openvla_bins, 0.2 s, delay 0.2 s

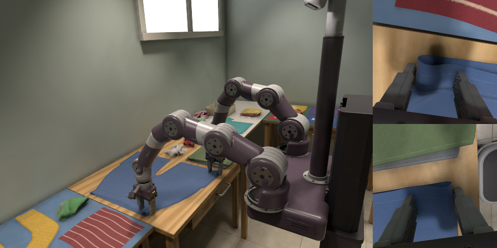R 158 260 1357, 4 94 34, 84 15 -52, 52. L -173 375 1086, 3 94 34, -83 -17 53, 54. Base. Camera 1485, -7 -94 -32

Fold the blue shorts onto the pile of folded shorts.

126 128 129 128 128 129 103 126 128 129 128 127 127 97 128 128 128
